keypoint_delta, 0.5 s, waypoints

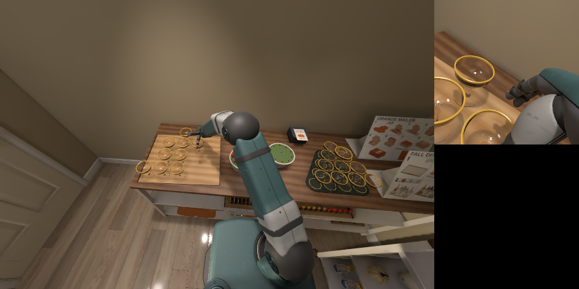R -127 714 635, -31 95 -2, -4 0 100, 96, tips 15 -10 124, 22 104 125, 4 104 126. Base. Camera 858, 0 77 64, 100 0 0

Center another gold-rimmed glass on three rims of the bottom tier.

R499533501501501500502501500t500500501i500500501m500500500 B500500500
